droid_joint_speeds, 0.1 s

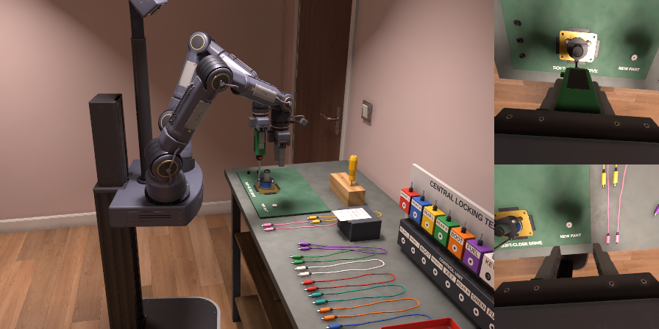R joints -19 33 7 92 -24 66 27, 464 -68 213, 0 0 -100, 18 -98 0, 50. L joints -19 21 0 107 -22 61 41, 406 129 210, 0 0 -100, 17 -99 0, 42. Torso joints 585. Base. Camera 271 -1690 830, 4 93 -36, 100 -4 1

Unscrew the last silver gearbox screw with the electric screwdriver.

[0.00, 0.00, 0.00, 0.00, 0.00, 0.00, 0.00, 0.55, 0.00, -0.01, 0.00, 0.00, 0.00, 0.01, 0.00, 0.71, 0.000, 0.000, 0.000, 0.00]
